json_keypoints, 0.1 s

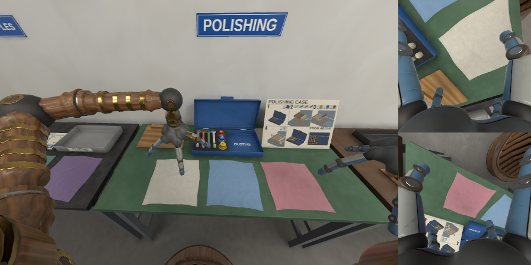R 361 -534 1076, 0 1 -100, 34 94 0, 195, tips 0 -110 179, 143 0 160, 0 110 179, -144 0 160. L 540 112 989, 0 1 -100, -96 -27 0, 195, tips 0 110 179, 146 0 157, 0 -109 179, -145 0 158. Base. Camera 122 -7 1493, 75 3 -66, 4 -100 -1
{"right": {"points": [361.2, -534.4, 1196.4, 324.0, -634.9, 1076.0, 397.8, -432.5, 1076.9], "thumb": [0.0, -109.6, 178.9], "index": [143.4, 0.0, 160.0], "middle": [0.0, 109.5, 179.1], "ring": [-143.5, 0.0, 159.9]}, "left": {"points": [540.7, 110.8, 1108.5, 436.5, 83.0, 988.7, 643.9, 141.1, 988.3], "thumb": [0.0, 110.1, 179.2], "index": [146.1, -0.4, 157.5], "middle": [0.4, -109.1, 178.6], "ring": [-145.3, -0.2, 157.9]}, "base": [0.0, 0.0, 0.000]}

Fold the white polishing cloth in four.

{"right": {"points": [358.4, -528.7, 1199.8, 321.5, -630.0, 1079.9, 395.2, -427.5, 1079.8], "thumb": [0.0, -109.6, 178.8], "index": [146.1, 0.0, 157.8], "middle": [0.0, 109.4, 178.6], "ring": [-146.2, 0.0, 157.8]}, "left": {"points": [538.2, 116.3, 1109.3, 434.2, 87.7, 989.4, 641.6, 145.9, 989.2], "thumb": [0.0, 110.0, 179.2], "index": [146.4, -0.4, 157.7], "middle": [0.4, -109.5, 178.5], "ring": [-145.7, -0.3, 157.6]}, "base": [-20.2, 42.7, 0.002]}
